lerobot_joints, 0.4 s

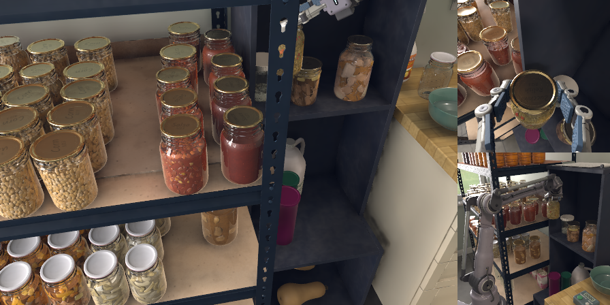R joints 19 16 87 48 53 -61, 628 -61 513, 76 37 -54, 44 -90 0, 67. Camera 76 640 830, 58 -53 -62, -68 -73 -2
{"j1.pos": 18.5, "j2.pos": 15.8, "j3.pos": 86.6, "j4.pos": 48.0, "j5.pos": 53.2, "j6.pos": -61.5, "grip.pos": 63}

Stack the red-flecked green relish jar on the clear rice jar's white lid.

{"j1.pos": 20.7, "j2.pos": 38.4, "j3.pos": 78.0, "j4.pos": 50.7, "j5.pos": 57.5, "j6.pos": -66.2, "grip.pos": 54}
